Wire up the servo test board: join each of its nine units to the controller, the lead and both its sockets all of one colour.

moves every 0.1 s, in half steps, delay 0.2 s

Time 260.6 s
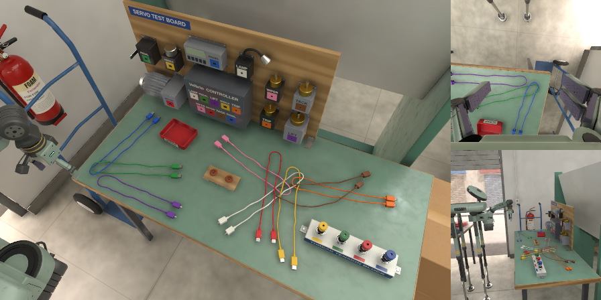C557 R355706368500600500407500537120e284676322

hold
R500494500
R500480500e500482500
R500464500e500464500
R500454500e500454500
R500456500e500456500
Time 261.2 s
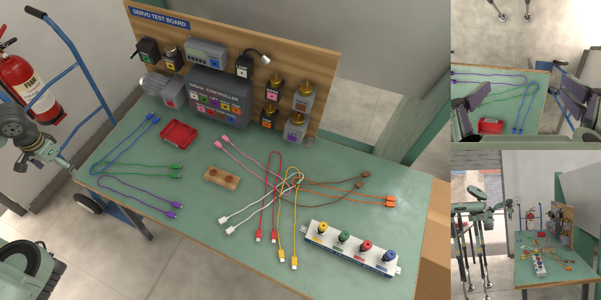C557 R355701369500600500407500537120e285672322

R500462500e500460500
R500474500e497470500
hold
hold
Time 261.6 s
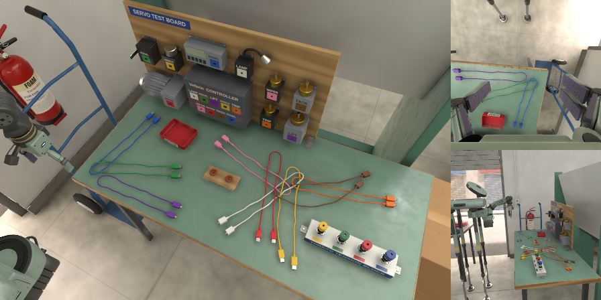C557 R355693368500600500407500537120e284663322

hold
hold
hold
R536496493496490483460
R576492485487478464460
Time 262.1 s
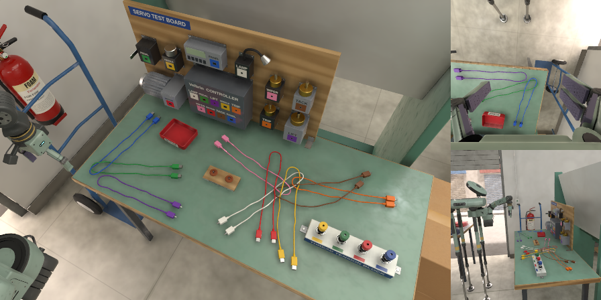C557 R355693368500600500407500537120e284663322

R612474478476466444460e499520517
R640452473466454429460e497524515
R640426475455446426460e496526514
R631404480445444426460e495528512
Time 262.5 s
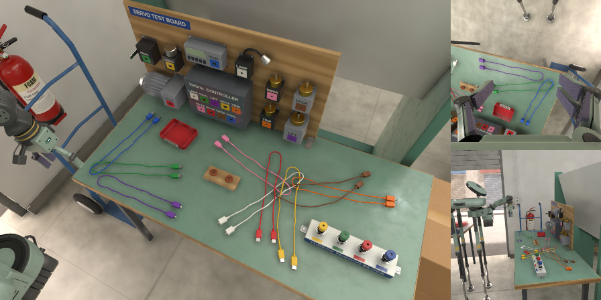C557 R374689365531595491407532516104e284667326

R610388493440448433460e496522511
R592378506437450436460e495520507
R569374520431452438460e494520502
R553372534426454442500e493518501
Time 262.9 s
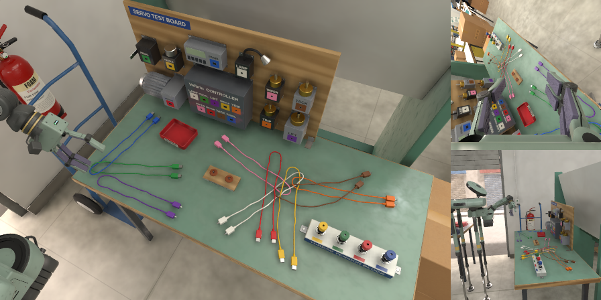C557 R400668362577561482438568462067e284670328

R533374551423458444500e494514500
R516380562422460446500e495510497
R498388578419460446500e493508492
R483396594418462444500e494502490
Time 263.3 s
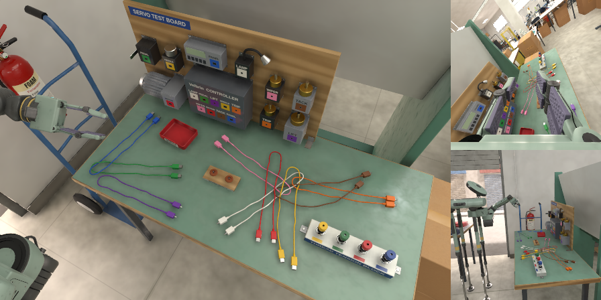C557 R410642370598515491484549415032e284671328

R466412611421460444500
R449428628422458446500
R430452636429454448500
R416476638436450450500
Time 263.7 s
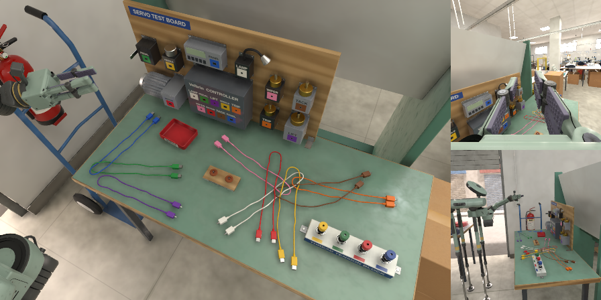C557 R406621391595479522521490403032e283670325

R400498636438448453500
R389518632437446454500
R383540613434450451500e505468475
R383562597431454444500e501488489
